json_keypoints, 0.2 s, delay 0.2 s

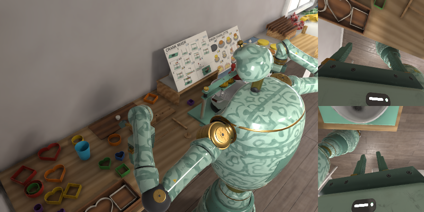R 162 -466 1123, 1 2 -100, 26 -97 -2, 31. L 261 422 1120, 0 1 -100, 15 -99 -1, 104. Base. Camera -278 819 1943, 56 -51 -65, -67 -74 0
{"right": {"points": [161.5, -468.7, 1243.2, 155.7, -441.9, 1123.6, 168.9, -491.0, 1122.8]}, "left": {"points": [260.8, 420.7, 1239.9, 270.0, 360.5, 1119.4, 251.5, 483.1, 1120.5]}, "base": [0.0, 0.0, 0.000]}

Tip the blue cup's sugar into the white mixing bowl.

{"right": {"points": [162.3, -468.6, 1243.1, 156.5, -441.9, 1123.5, 169.6, -490.9, 1122.7]}, "left": {"points": [255.7, 420.0, 1242.1, 267.0, 359.5, 1121.8, 244.1, 481.3, 1122.3]}}
